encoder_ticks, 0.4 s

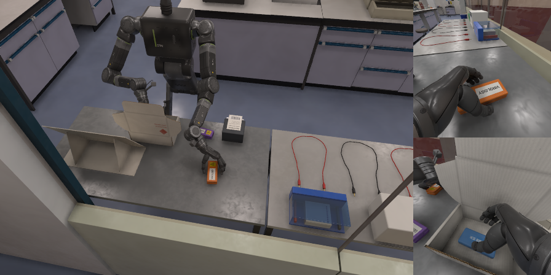R joints 33 24 -51 112 19 -67 72, 460 8 103, 6 51 -86, 100 -2 5, 58, tips 15 8 124, 21 82 125, 4 81 126, -12 81 121, -27 80 109. L joints 54 12 -36 34 -17 -65 131, 694 368 26, 58 9 -81, 7 -100 -5, 75, tips 15 -4 124, 21 -95 125, 4 -92 125, -12 -93 122, -27 -84 111. Torso joints 384. Base. Camera 1490 495 1236, -64 -12 -76, -17 99 -2
2424,2326,1463,3320,2269,1287,2866,58,15,8,124,21,82,125,4,81,126,-12,81,121,-27,80,109,2657,2184,1636,2430,1852,1303,3539,75,15,-4,124,21,-95,125,4,-92,125,-12,-93,122,-27,-84,111,384,0,0,2048

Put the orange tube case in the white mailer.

2398,2440,1579,3447,2330,1236,2944,71,15,4,124,21,89,125,4,89,126,-12,90,121,-27,90,109,2658,2183,1636,2426,1851,1305,3541,59,15,-12,124,21,-85,125,4,-84,125,-12,-86,121,-27,-90,109,384,0,0,2048
